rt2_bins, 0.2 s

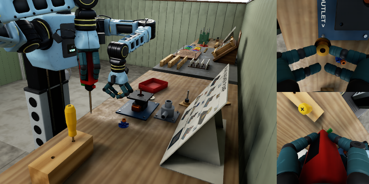R 379 -270 1122, -1 3 -100, -71 71 3, 17, tips 19 -16 129, 19 17 130, -19 18 130, -19 -17 130. L 343 -24 928, 0 0 -100, 100 0 0, 17, tips 19 16 109, 19 -17 109, -19 -11 105, -19 11 105. Base. Camera 758 -763 1326, -36 85 -39, 91 41 5

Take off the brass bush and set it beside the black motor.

0 128 128 128 128 128 128 251 128 128 128 128 128 128 128 128 128 128 128 128 115 114 114 128 128 128 250 128 128 128 128 128 128 128 128 128 128 128 128 128 128 128
